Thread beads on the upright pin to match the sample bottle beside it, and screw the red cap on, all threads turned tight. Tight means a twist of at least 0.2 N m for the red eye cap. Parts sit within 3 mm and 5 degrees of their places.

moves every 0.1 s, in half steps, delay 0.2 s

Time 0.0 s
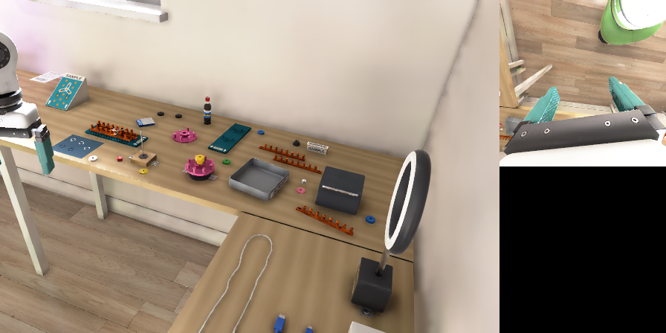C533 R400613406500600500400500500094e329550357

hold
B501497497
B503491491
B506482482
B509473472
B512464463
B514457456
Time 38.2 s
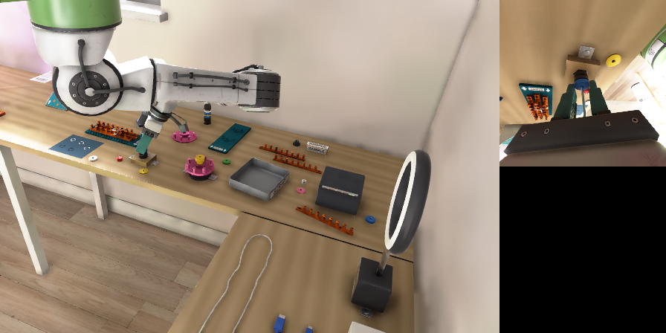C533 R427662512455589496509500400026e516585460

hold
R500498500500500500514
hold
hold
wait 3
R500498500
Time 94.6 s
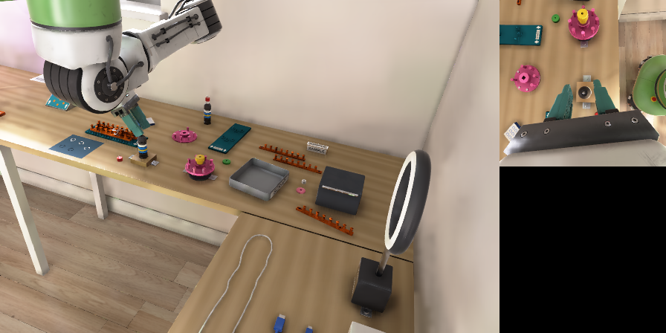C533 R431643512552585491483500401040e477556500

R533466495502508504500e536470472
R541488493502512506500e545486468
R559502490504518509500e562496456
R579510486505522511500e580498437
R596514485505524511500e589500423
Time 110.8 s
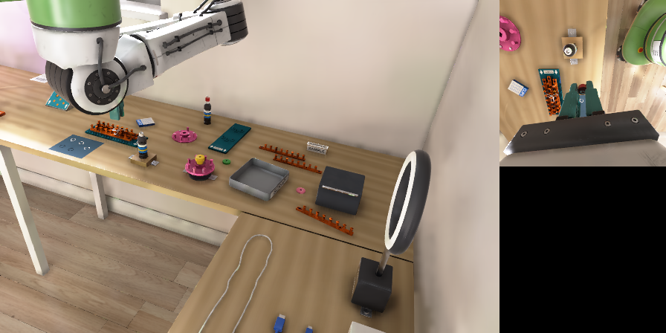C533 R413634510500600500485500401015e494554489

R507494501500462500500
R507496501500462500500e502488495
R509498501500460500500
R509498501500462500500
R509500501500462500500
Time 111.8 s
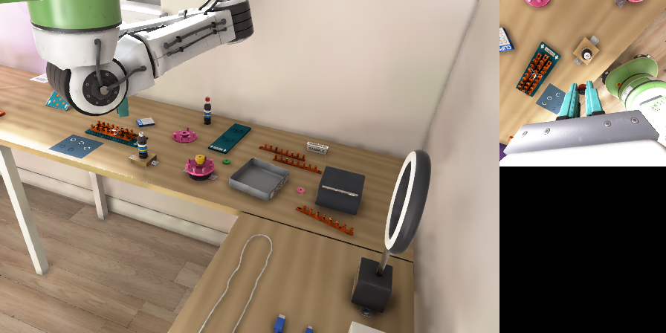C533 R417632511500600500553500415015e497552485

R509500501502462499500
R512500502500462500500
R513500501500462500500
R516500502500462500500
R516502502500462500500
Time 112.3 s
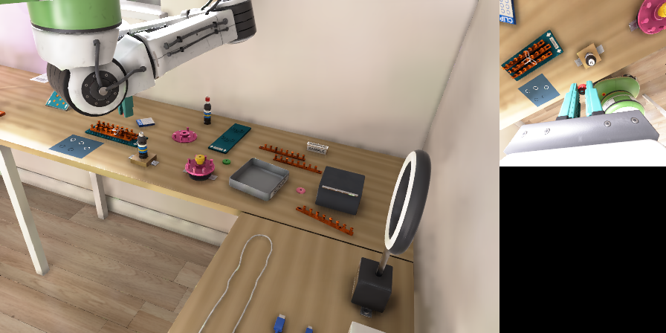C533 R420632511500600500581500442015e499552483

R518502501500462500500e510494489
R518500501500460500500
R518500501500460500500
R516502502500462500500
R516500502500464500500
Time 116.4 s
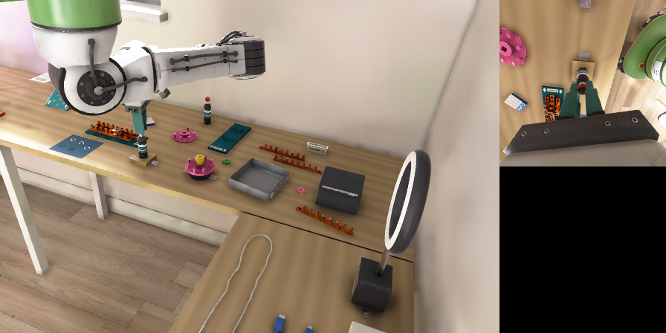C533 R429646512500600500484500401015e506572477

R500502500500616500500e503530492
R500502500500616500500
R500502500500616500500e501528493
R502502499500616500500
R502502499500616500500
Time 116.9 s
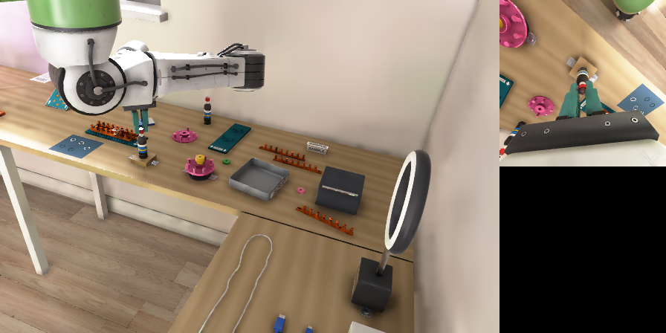C533 R429646512500600500407500464015e507579476

R500502500500616500500e496530495
R500502500499616498500
R500502500500616500500
R502502499500614500500e496536491
R502502499500600500500
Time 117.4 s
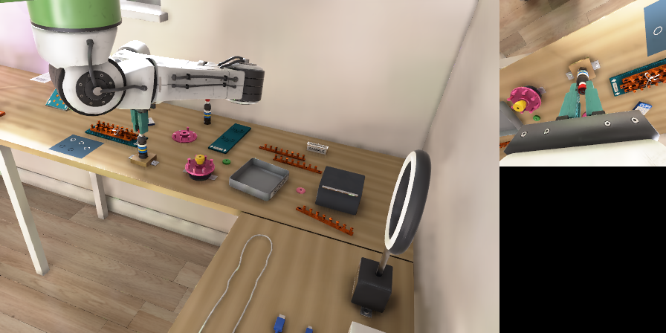C533 R429646512500600500428500570015e506589474

R502502499500580500510
R502500499500548500500
hold
R500502500499504498500
hold
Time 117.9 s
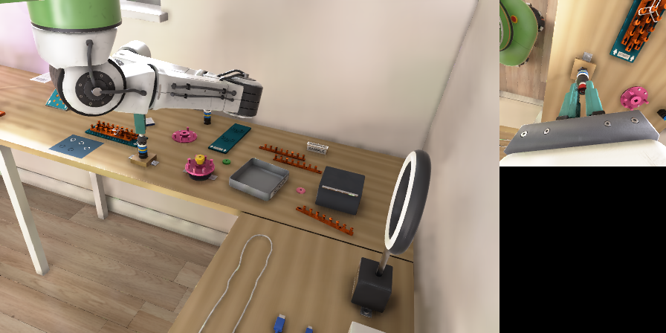C533 R429646512499600500487500599015e506595472

R499500498
hold
hold
hold
R500498500500484500500
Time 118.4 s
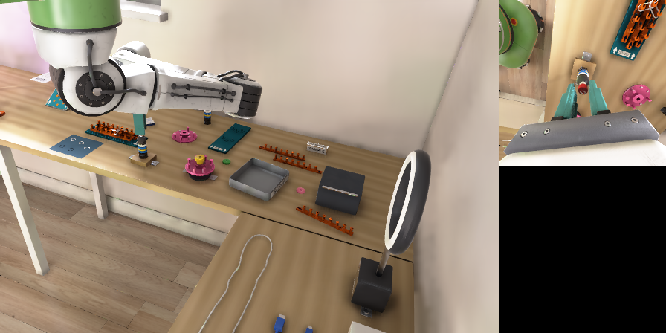C533 R429646512500600500489500599025e505595472

R501498502500466500500e503484503
R500498500500442500500
R500498500500420500500
R500498500500404500500e505470507
R500498500500398500500
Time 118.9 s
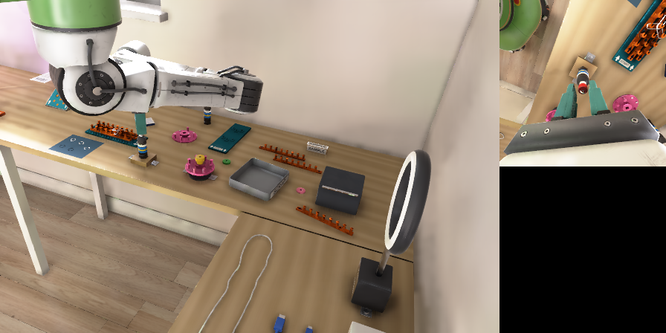C533 R429646512500600500459500591025e506592473

R500500500500394500500e505466507
R500500500500392500500
R500498500500392500500
R499498498498394501500e502470506
R499500498498394501500
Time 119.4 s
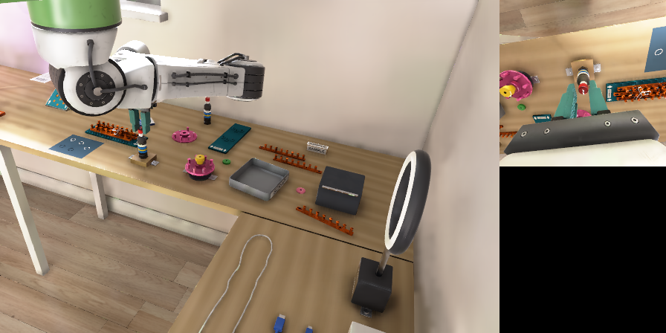C533 R429646512500600500402500521025e507584475

R500500500500392500500e499468507
R498500501500392500500
R500498500500392500500
R500500500500394500500e500474504
R500498500500394500500
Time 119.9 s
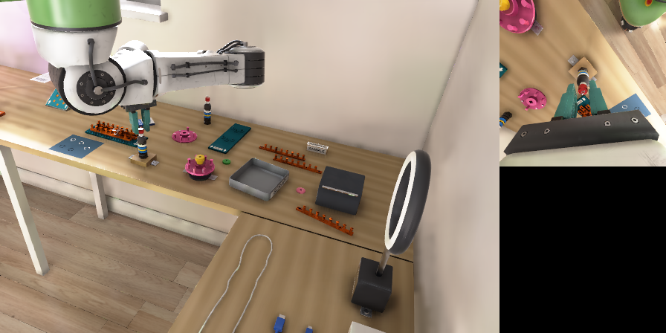C533 R429646512500600500428500431025e507577476

R500500500500392500500
R500500500500392500500e501476502
R500500500500394500500
R500498500500394500500
R499500498500392500500
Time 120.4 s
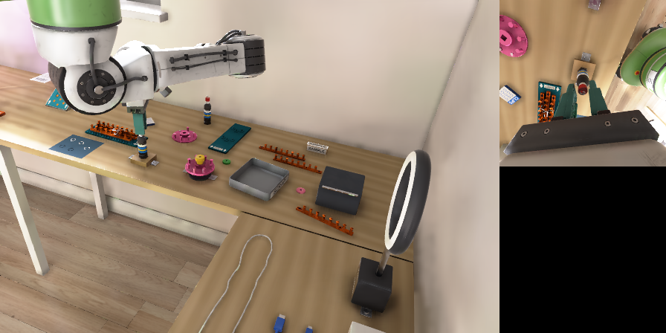C533 R429646512500600500526500403025e506569478

R500498500500392500500
R500498500500392500500e495472504
R500500500500394500500
R500498500500394500500e493472505
R500498500500394500500
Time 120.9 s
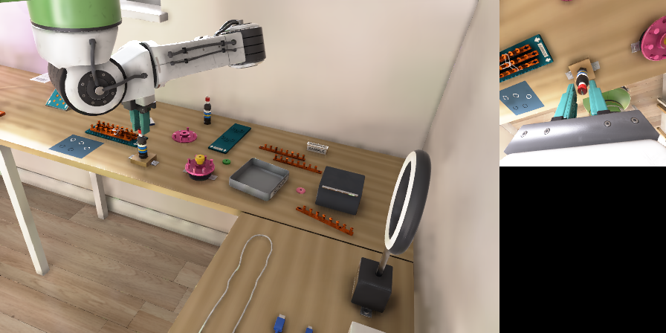C533 R429646512500600500591500458025e505565479

R500500500500392500500
R500500500500392500500e496480502
R500498500500392500500
R499500498500396500500e494478502
R500500500500408500500
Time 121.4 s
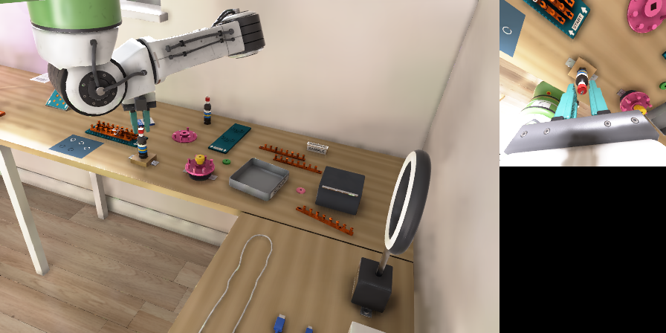C533 R429646512500600500586500551025e504559480

R500500500500426500500
R500498500500458500500
R500498500500484500500
hold
R500500500500500500474
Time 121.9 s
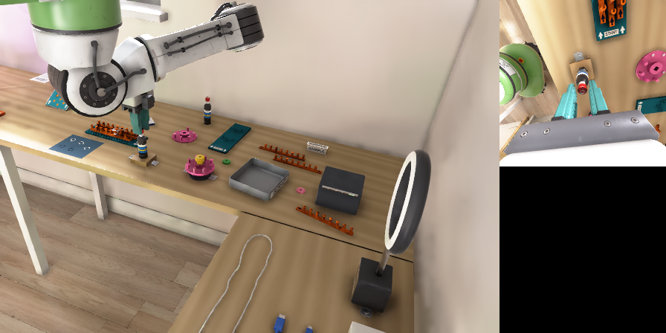C533 R429646512500600500539500592025e503555480

hold
hold
hold
hold
hold
R500500500500504500500
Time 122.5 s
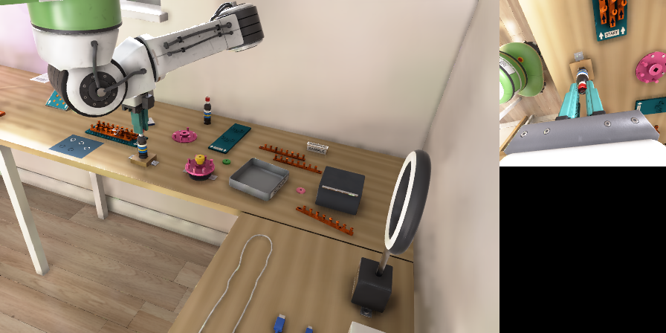C533 R429646512500600500538500592016e503555480

R500500500500516500500
R500502500500534500500
R500502500500558500500e501508502
R500502500500580500500
R500502500500596500500
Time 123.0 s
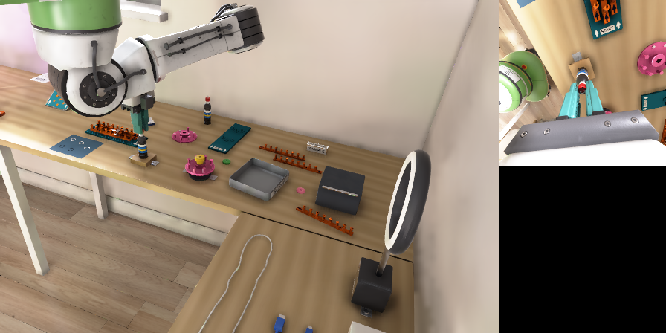C533 R429646512500600500554500584016e503556480

R500502500500606500500e508522494
R500502500500608500500
R500502500500608500500
R500502500500610500500e508522494
R500502500500610500500
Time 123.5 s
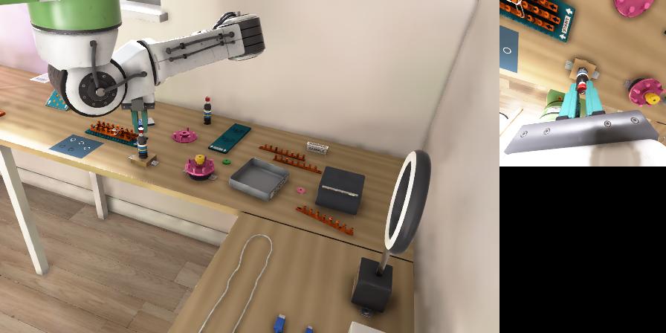C533 R429646512500600500599500511016e504560480

R500502500500610500500
R500502500502608499500e507522497
R500502500502608499500
R500502500500608500500e503522497
R500502500500610500500
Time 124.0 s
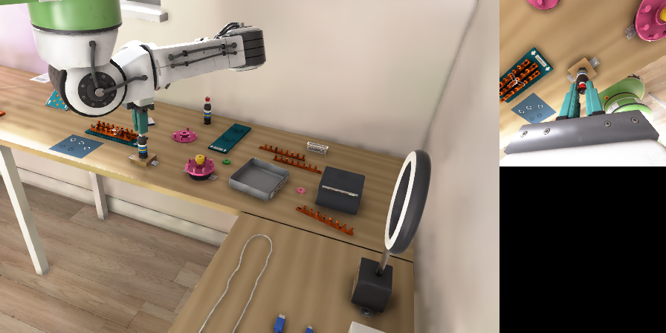C533 R429646512500600500564500423016e506566478

R500502500500610500500
R500502500502608499500e504528494
R500500500502608499500
R500500500500610500500e502524495
R501500502501610502500
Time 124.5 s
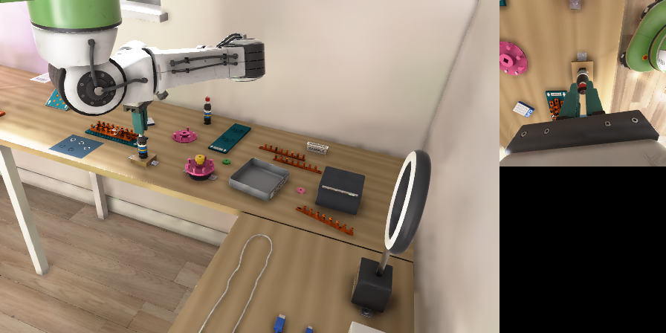C533 R429646512500600500471500404016e506573477

R501500502502608499500
R500500500502608499500e501528493
R500500500502610499500
R500500500502610499500e499528494
R501500502500608500500
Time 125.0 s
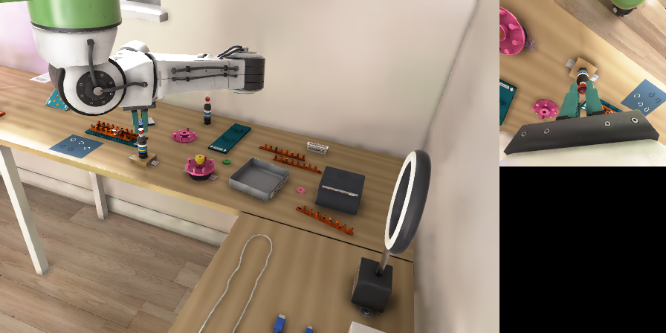C533 R429646512500600500404500472016e507580476

R501500502500608500500e498528494
R500500500500608500500
R500500500501610497500
R500500500502610499500e495530493
R500500500500606500500
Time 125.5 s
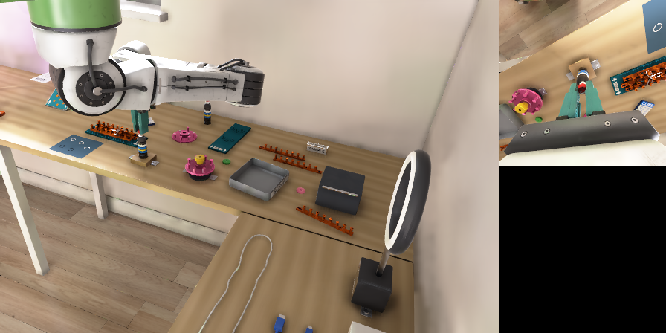C533 R429646512500600500423500564016e506588474

R500500500500592500500
R500500500500574500510e496520495
R500500500500544500509
hold
hold
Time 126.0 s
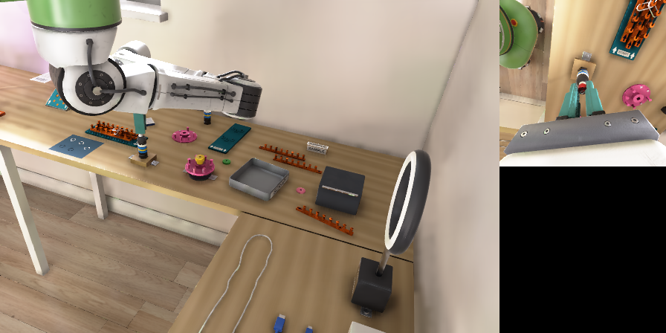C533 R429646512500600500494500600016e505595472

R500500500502500499500
hold
hold
hold
R499498498500484500500
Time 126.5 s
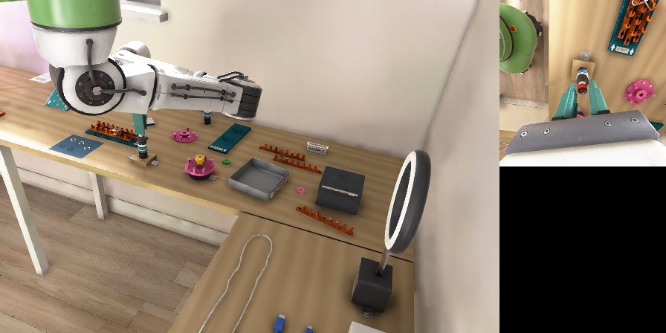C533 R429646512500600500498500600025e505595472

R499498498500466500500
R500500500500440500500
R500500500500418500500e505472507
R500500500500404500500
R500498500500396500500
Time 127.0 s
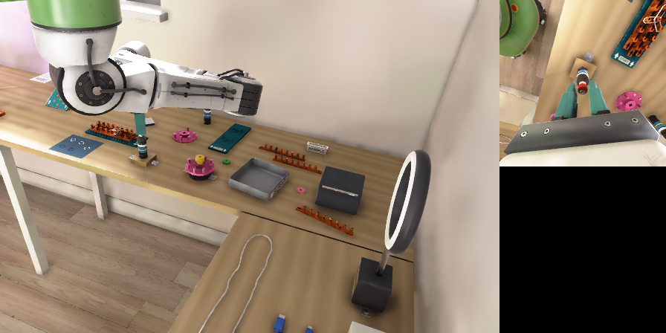C533 R429646512500600500466500594025e505594472

R500498500498392501500e503468507
R499498498500390500500
R500500500500392500500e503466507
R500500500500392500500
R500500500500392500500
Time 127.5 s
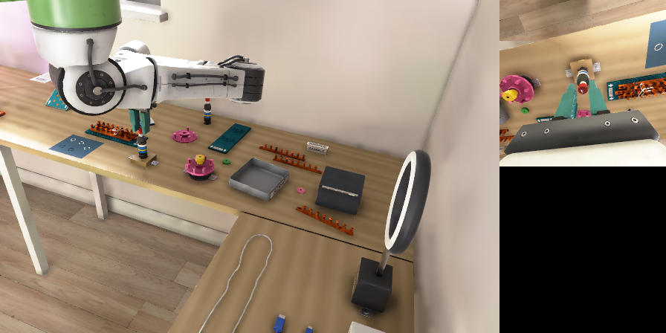C533 R429646512500600500404500527025e507586474

R499498498500390500500e501468506
R500498500500390500500
R500498500500392500500
R500500500500392500500e500476504
R500500500500392500500
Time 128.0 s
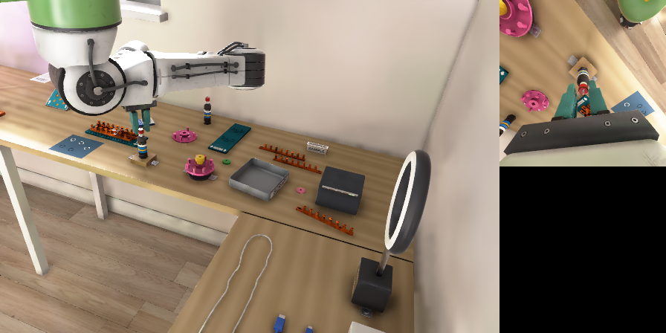C533 R429646512500600500424500434025e507577476

R500500500500392500500e498472505
R500500500500392500500
R500498500500390500500
R500500500500390500500e496476506
R500498500500392500500
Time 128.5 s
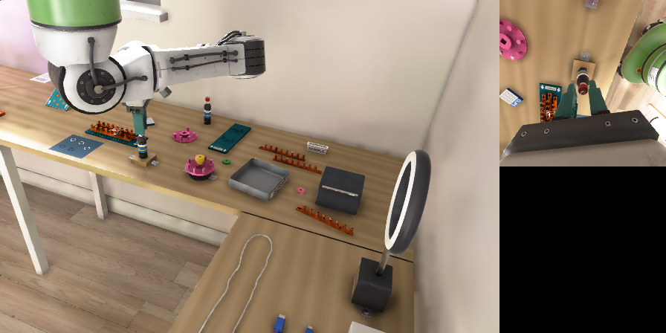C533 R429646512500600500513500401025e506571477

R499498498500392500500e498472505
R499498498500392500500
R500500500500390500500
R500502500500390500500
R500498500501392502500e494474502
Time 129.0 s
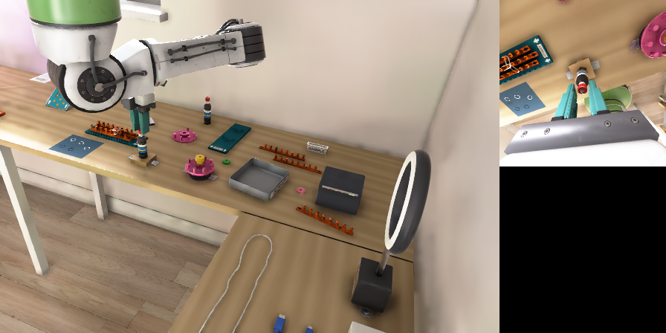C533 R429646512500600500590500456025e505564479

R500498500501392502500
R502498499500392500500
R500498500500392500500e492478506
R500500500500394500500
R500500500500406500500
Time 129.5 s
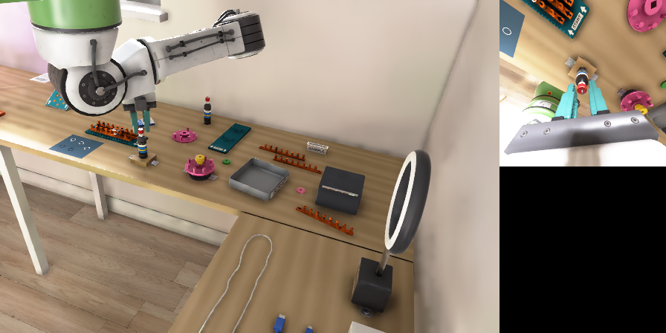C533 R429646512500600500586500550025e504559480

R500500500500424500500
R500500500500456500500
hold
hold
R499498498500500500475
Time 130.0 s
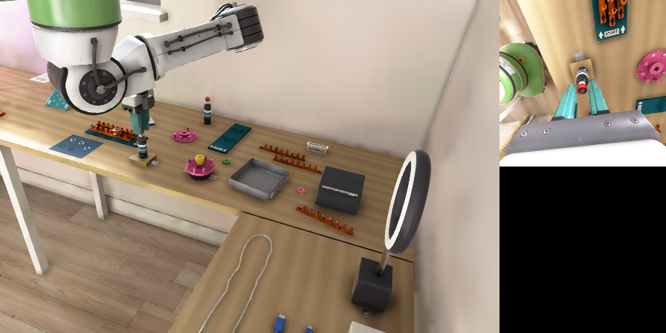C533 R429646512500600500539500592025e503555480

hold
hold
R500500500
hold
hold
R500500500500504500500
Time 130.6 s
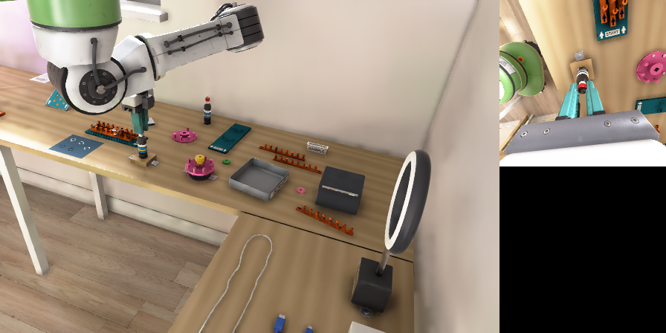C533 R429646512500600500538500592016e503555480

R500502500500516500500e498498501
R500502500500532500500
R500502500500558500500
R500502500500582500500
R500502500500598500500e504518498
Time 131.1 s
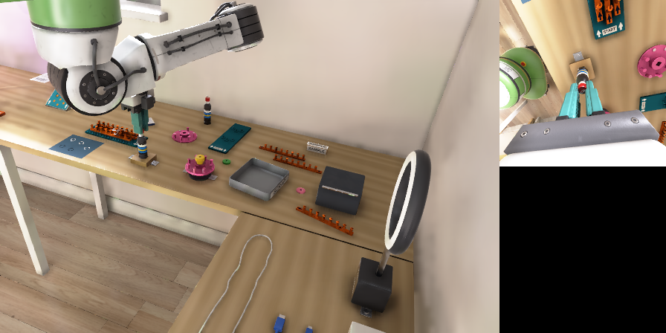C533 R429646512500600500549500587016e503555480

R500502500502606499500
R500502500502610499500
R501502502502610499500e508526494
R501502502500608500500
R500502500500608500500e507524495
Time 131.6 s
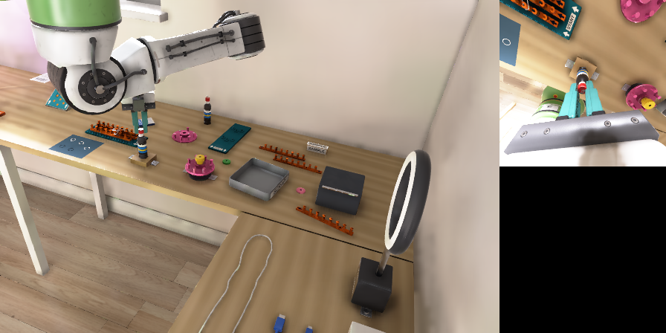C533 R429646512500600500599500510016e505562479

R500502500500610500500
R500502500500610500500e505522496
R500502500500610500500
R500502500500610500500
R500502500500608500500e501524497
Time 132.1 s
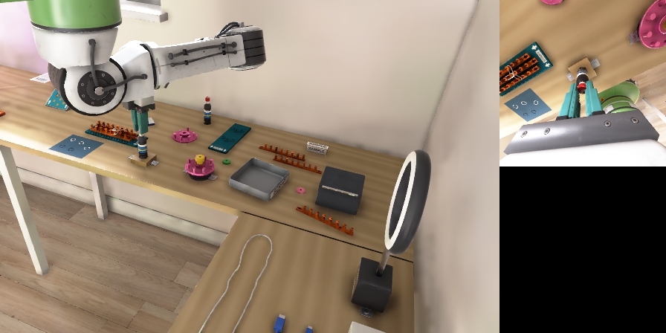C533 R429646512500600500571500429016e506566478

R500502500500608500500
R500502500500610500500
R500502500500610500500
R500502500500610500500e500524496
R502502499500610500500
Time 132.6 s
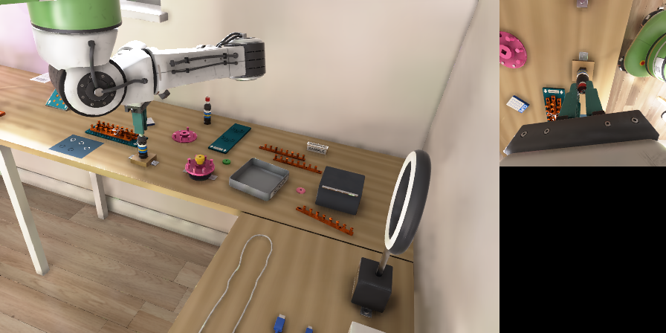C533 R429646512500600500480500402016e507573477

R502502499500608500500
R500502500499608498500
R500502500499608498500e498528496
R500502500500610500500
R502502499500610500500
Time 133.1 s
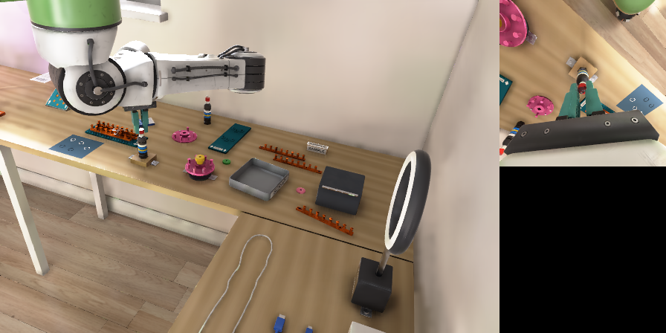C533 R429646512500600500407500462016e507580475

R500502500499608498500e499530494
R500502500499608498500
R500502500501608497500e496530495
R502502499502610499500
R502502499500606500500e496532491
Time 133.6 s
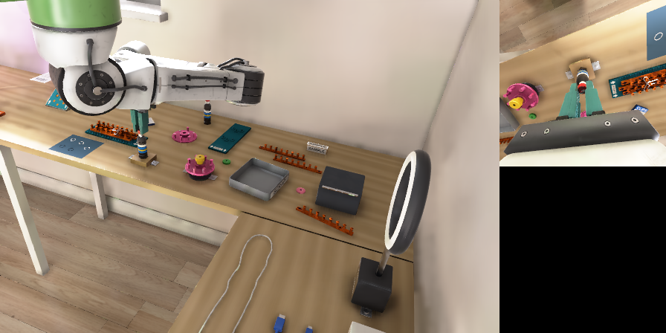C533 R429646512500600500417500556016e506588474

R500502500500594500500
R500502500500576500510
R500502500500544500500
hold
hold
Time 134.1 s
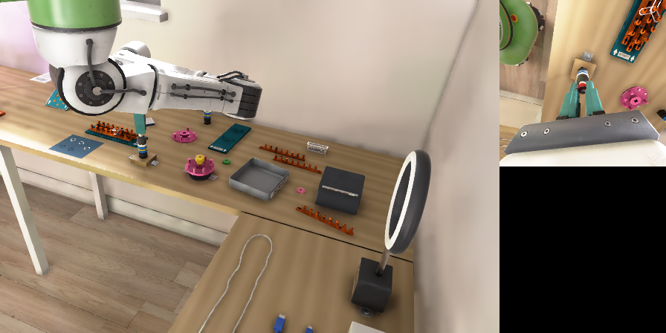C533 R429646512500600500490500600016e505596472

hold
hold
hold
hold
R500498500500486500500
R500498500500466500500e504482505
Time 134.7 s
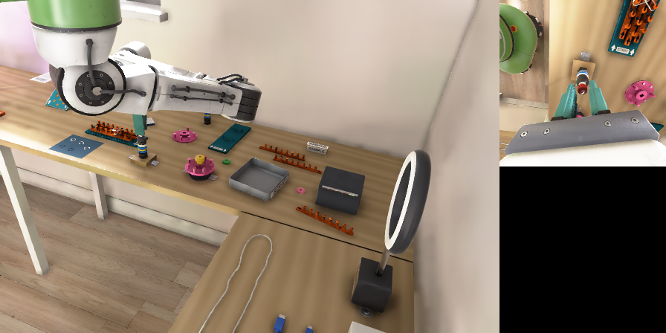C533 R429646512500600500497500600026e505597472

R500498500500440500500
R499498498500418500500
R499500498500404500500e505470507
R500500500500396500500
R500498500500392500500
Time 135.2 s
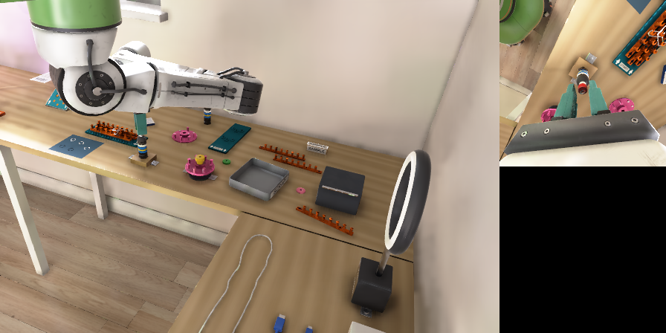C533 R429646512500600500450500587026e506593473

R500498500500392500500e505466507
R500500500500392500500
R500500500500392500500
R500500500500392500500e504468505
R499498498500392500500
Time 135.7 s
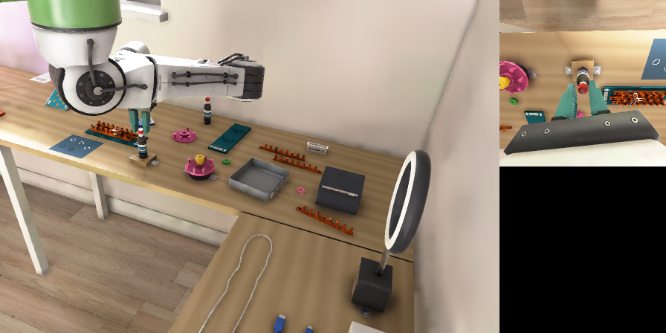C533 R429646512500600500400500508026e507584475

R500498500500392500500
R500500500500390500500e499470507
R500500500500390500500
R499498498500392500500
R500498500500392500500
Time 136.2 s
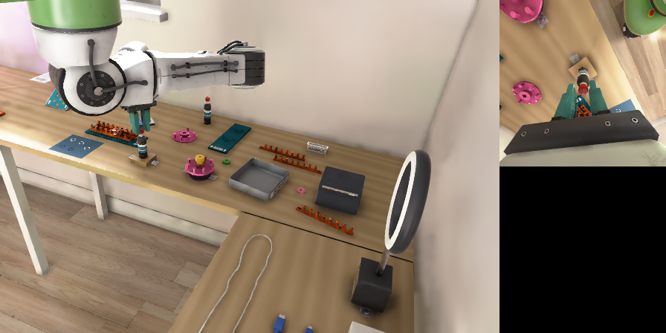C533 R429646512500600500438500421026e507577476

R502500499500392500500e496470506
R500500500500392500500
R500498500500392500500
R500500500500392500500
R500500500500392500500e498474505
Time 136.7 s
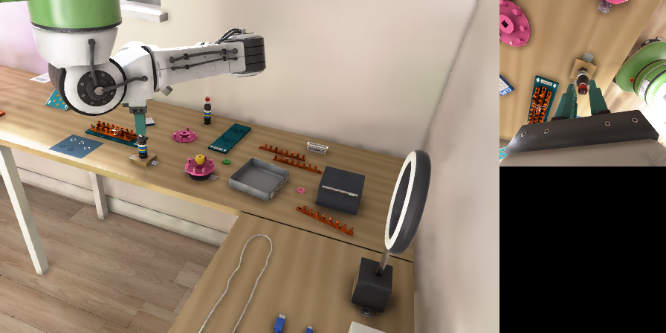C533 R429646512500600500531500405026e506570478

R500498500500392500500
R500498500500390500500
R500500500500390500500e495476504
R500500500500392500500
R499498498500392500500
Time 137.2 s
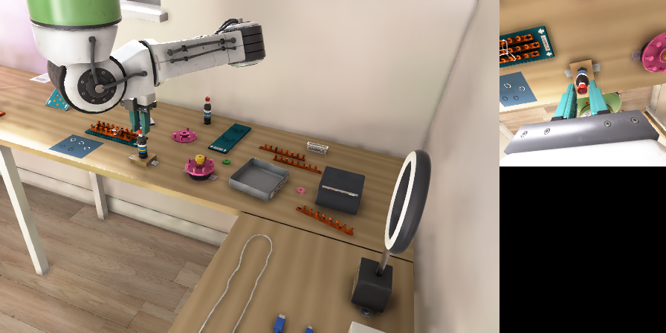C533 R429646512500600500599500483026e505563479

R499498498500392500500e493476505
R500500500500392500500
R500500500500394500500
R500500500498406501500
R500498500500426500500e494482502
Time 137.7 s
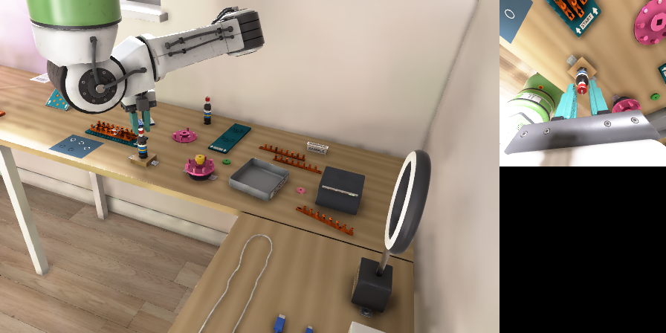C533 R429646512501600500576500565026e503558480

R500500500500458500500
R500500500500484500500
hold
R500498500500500500474
hold
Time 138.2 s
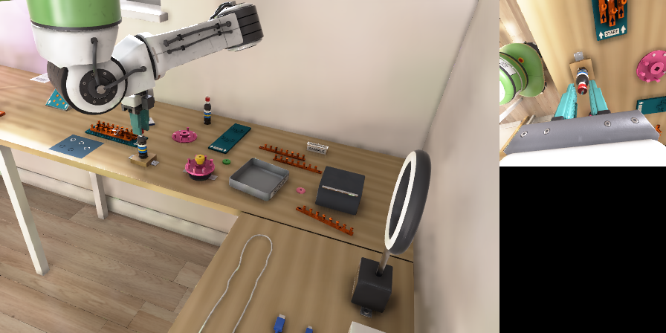C533 R429646512500600500540500592026e502555481

hold
hold
hold
hold
R500500500500502500500
R500500500500516500500
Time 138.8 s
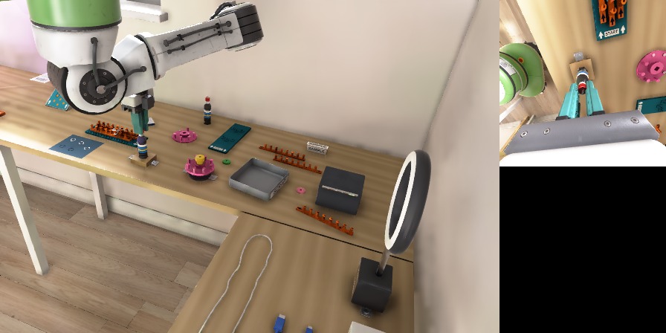C533 R429646512500600500540500592016e502555481

R500502500500534500500
R500502500500558500500
R500502500500580500500e508516494
R500502500501598502500
R500502500502606499500
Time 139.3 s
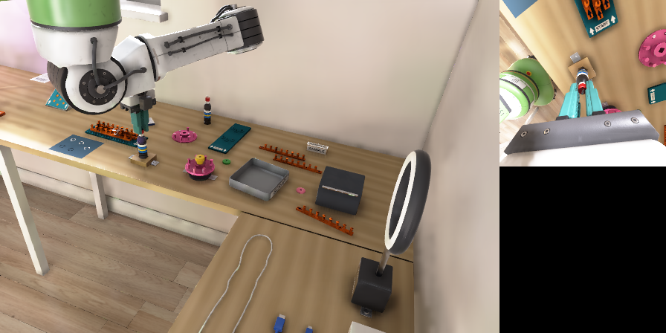C533 R429646512500600500566500575016e503556481

R500502500502610499500e506520498
R500502500500610500500
R500502500500610500500
R500502500500608500500e505522496
R500502500502608499500
